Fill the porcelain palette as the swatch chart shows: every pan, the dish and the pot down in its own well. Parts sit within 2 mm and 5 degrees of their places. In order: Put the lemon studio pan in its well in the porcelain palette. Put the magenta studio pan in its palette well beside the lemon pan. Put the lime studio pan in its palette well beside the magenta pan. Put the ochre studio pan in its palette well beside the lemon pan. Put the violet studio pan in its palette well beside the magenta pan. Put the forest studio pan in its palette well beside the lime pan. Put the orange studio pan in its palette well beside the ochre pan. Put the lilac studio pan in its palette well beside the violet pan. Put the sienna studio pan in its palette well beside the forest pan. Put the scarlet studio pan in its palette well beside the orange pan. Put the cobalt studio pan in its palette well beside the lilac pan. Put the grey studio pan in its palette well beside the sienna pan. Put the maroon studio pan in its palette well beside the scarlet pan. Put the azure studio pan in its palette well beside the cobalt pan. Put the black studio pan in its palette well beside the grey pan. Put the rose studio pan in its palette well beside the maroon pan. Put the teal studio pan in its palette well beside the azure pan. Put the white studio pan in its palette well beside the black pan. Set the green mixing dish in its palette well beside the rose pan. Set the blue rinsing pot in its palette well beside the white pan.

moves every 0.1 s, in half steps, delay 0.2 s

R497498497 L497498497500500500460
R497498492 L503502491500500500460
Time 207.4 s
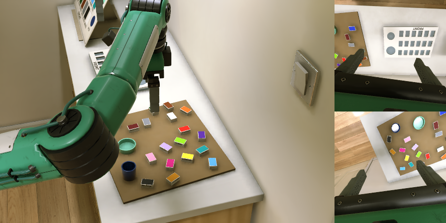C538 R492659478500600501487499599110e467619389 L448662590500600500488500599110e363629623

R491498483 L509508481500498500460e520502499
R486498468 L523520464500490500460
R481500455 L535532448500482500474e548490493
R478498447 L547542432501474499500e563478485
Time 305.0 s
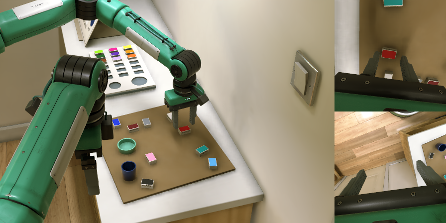C538 R466659415501600501487499599110e438629330 L513729530500600499407500462045e440647584

hold
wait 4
L497498503
hold
hold
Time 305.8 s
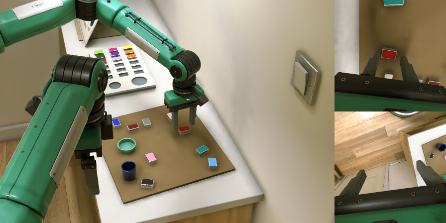C538 R466659415501600501487499599110e438629330 L513730531500600499407500463045e440648584

hold
L500506500
L503516500501500499500
L501520499
L500518500
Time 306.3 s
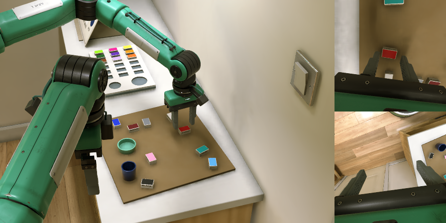C538 R466659415501600501487499599110e438629330 L513730531500600499407500463045e440648584

L499512501
L499508501
L497504500
hold
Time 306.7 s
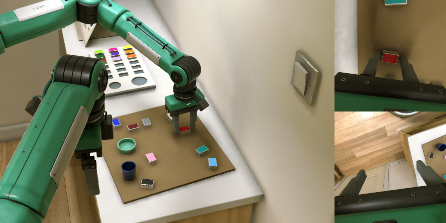C538 R466659415501600501487499599110e438629330 L514734531501600500407501463045e441650583

hold
L499498501500500500480
hold
L497498500
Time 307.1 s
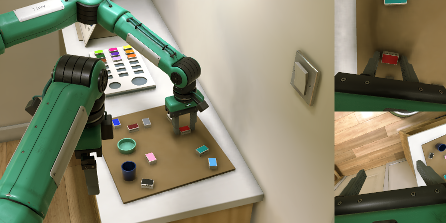C538 R466659415501600501487499599110e438629330 L514735531501600500407501463045e441651583

hold
hold
hold
L499482501
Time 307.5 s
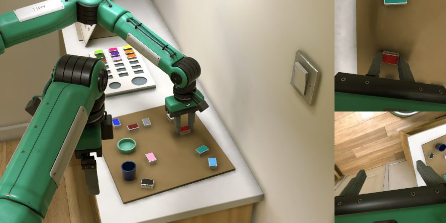C538 R466659415501600501487499599110e438629330 L514735531501600500407501463033e441651583

L496466504
L489448520
L479442540e473470532
L465450576500502500500e451472556
L452468605e433484572
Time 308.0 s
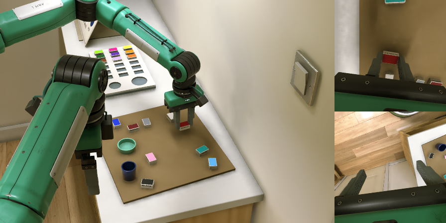C538 R466659415501600501487499599110e438629330 L513729533501600500407501463033e439648585

L442486624499504501500e422494578
L440494627e418500574
L440496627501504501500e420506565
L440498627e417508560
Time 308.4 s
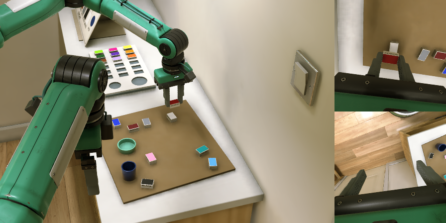C538 R466659415501600501487499599110e438629330 L504722552501600500407501464033e425643599

L440498627500504500500e419508553
L441500625e420508546
L441498625500502500500
L442498624501504501500
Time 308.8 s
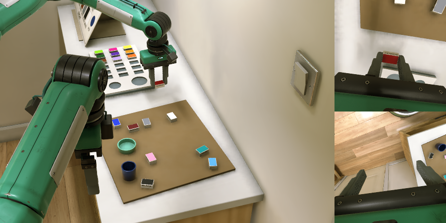C538 R466659416501600501487499599110e438629330 L492722579501600500406501467033e407644613

L441498625
L441502623501502501500
L446504611500502500500e444506516
L453508598
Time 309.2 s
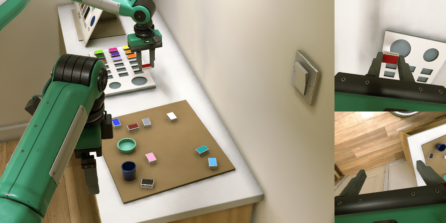C538 R466659416501600501487499599110e438629330 L481722606501600500405501469033e389647621

L463514575501502501500
L472524556
L486526530
L493522510501500499500
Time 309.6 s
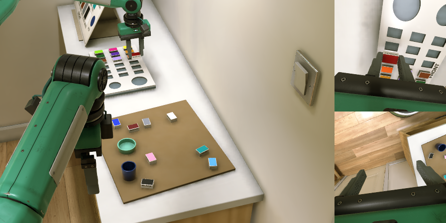C538 R465659416501600501487500599110e438629330 L471724627500600499405500470033e379650624

L497512500
L500502497
hold
hold
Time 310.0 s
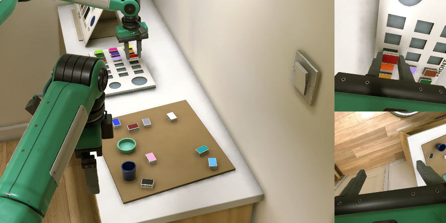C538 R466659416501600501487500599110e438629330 L469729631501600500404501470033e378651624

hold
hold
L498496496
hold
L498496496
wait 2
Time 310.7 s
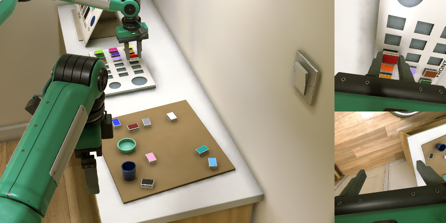C538 R466659416501600501487500599110e438629330 L469729631501600500404501470033e378651624

hold
L500504500
L499510501
L499512501
L497510500
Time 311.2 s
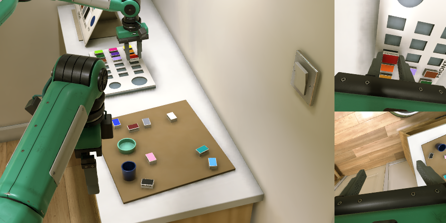C538 R466659416501600501487500599110e438629330 L470730631501600500404501471033e378651624

L499506499
L499506499
L499506499
L499506499
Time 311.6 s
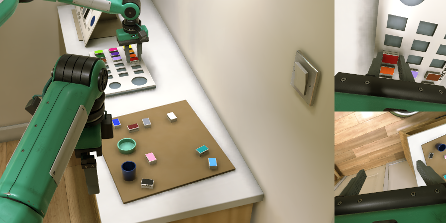C538 R466659416501600501487500599110e438629330 L469733631501600500404501471033e379652624

hold
L499500499
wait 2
L499498499500500500510
L499498499500500500509
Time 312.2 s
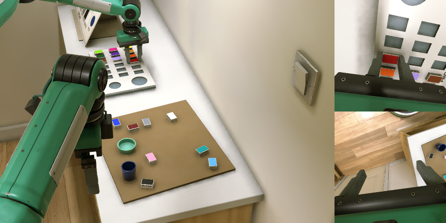C538 R466659416501600501487500599110e438629330 L470734631501600500404501470033e379652624

hold
hold
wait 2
L497482497
L497468494500502500500
